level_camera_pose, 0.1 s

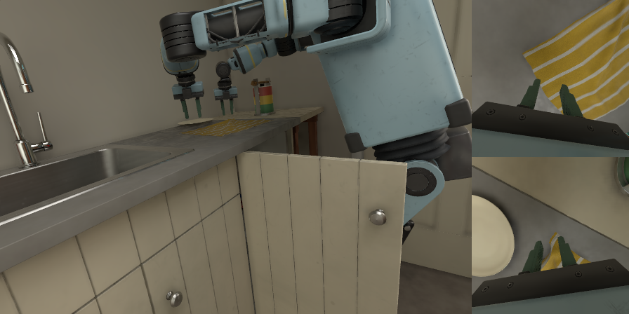R -54 107 1264, -2 97 23, 100 0 10, 30. L -180 77 987, -1 97 25, 100 1 1, 40. Base. Camera 1064, -3 26 96, 99 12 0
R487527566498597523600500510030 L455519497499597525600501501040 B500500500

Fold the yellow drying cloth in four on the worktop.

R486523565496598521598500519030 L456519496501597523599501489041
